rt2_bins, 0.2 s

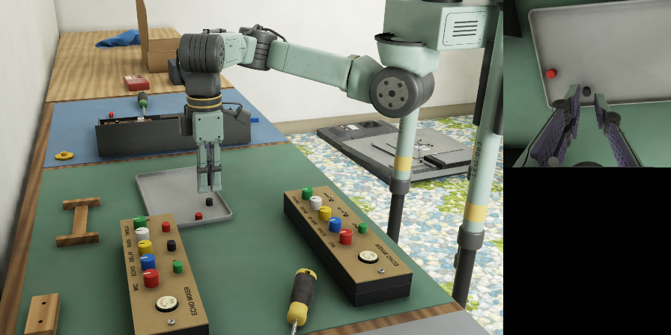R 662 36 58, 0 0 -100, -4 -100 0, 19. Base. Camera 854 943 487, -27 -88 -40, -95 30 -1

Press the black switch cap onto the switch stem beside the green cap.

0 128 128 124 128 128 130 214 128 128 128
